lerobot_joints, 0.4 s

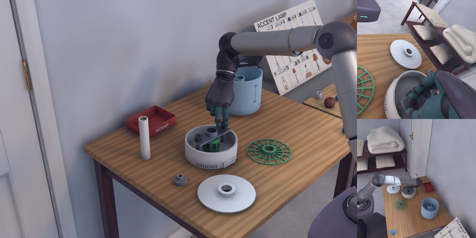R joints 23 41 25 69 16 90 -121, 546 11 98, 1 0 -100, -44 90 0, 15, tips 17 31 125, 24 60 125, 7 62 125, -10 43 56, -22 42 50. Torso joints 487. Base. Camera -273 967 867, 63 -59 -52, -69 -72 -2
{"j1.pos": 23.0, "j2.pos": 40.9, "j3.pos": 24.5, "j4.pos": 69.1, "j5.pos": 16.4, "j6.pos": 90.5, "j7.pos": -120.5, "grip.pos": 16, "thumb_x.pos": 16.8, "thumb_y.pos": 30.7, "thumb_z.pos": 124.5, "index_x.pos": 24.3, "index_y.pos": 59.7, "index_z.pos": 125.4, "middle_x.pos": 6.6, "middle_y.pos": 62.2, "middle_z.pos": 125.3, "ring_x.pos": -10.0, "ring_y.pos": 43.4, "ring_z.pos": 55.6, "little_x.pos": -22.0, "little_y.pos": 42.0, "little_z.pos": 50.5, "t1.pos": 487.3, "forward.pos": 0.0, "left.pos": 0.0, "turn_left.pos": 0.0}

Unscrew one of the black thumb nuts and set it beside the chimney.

{"j1.pos": 18.4, "j2.pos": 47.0, "j3.pos": 27.2, "j4.pos": 59.6, "j5.pos": 5.5, "j6.pos": 104.6, "j7.pos": -135.5, "grip.pos": 22, "thumb_x.pos": 16.8, "thumb_y.pos": 26.8, "thumb_z.pos": 124.6, "index_x.pos": 24.5, "index_y.pos": 62.9, "index_z.pos": 125.5, "middle_x.pos": 6.7, "middle_y.pos": 65.6, "middle_z.pos": 125.4, "ring_x.pos": -10.2, "ring_y.pos": 43.6, "ring_z.pos": 55.5, "little_x.pos": -21.7, "little_y.pos": 42.0, "little_z.pos": 50.4, "t1.pos": 487.4, "forward.pos": 0.1, "left.pos": 0.1, "turn_left.pos": 0.0}
